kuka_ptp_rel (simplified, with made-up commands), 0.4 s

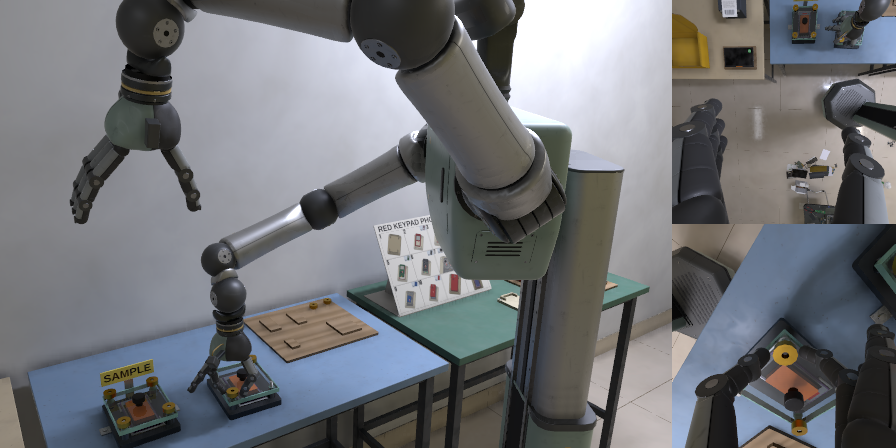R joints 56 21 -75 66 -78 -29 141, 547 -131 845, 0 0 -100, 97 -22 0, 31, tips 0 -25 145, 23 91 139, 0 24 147, -23 90 138. L joints 143 37 -124 86 -79 39 164, 591 259 1387, 20 -17 -97, -87 -49 -9, 126, tips 0 76 145, 23 -74 147, 0 -74 147, -23 -74 147. Torso joints 882. Base. Camera 337 1012 1588, -2 -96 -29, -100 1 1

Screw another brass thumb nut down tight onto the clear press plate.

R: PTP_REL {A1 6.58, A2 0.35, A3 -13.00, A4 1.78, A5 5.17, A6 8.55, A7 -44.07}
R: GRIP(32.0)
R: SET_thumb({thumb_x 0.0, thumb_y -1.0, thumb_z 0.1})
R: SET_index({index_x 0.0, index_y 6.8, index_z -5.0})
R: SET_ring({ring_x 0.0, ring_y 5.8, ring_z -4.5})
L: PTP_REL {A1 -0.03, A2 0.05, A3 0.03, A4 0.11, A5 0.05, A6 -0.07, A7 0.09}
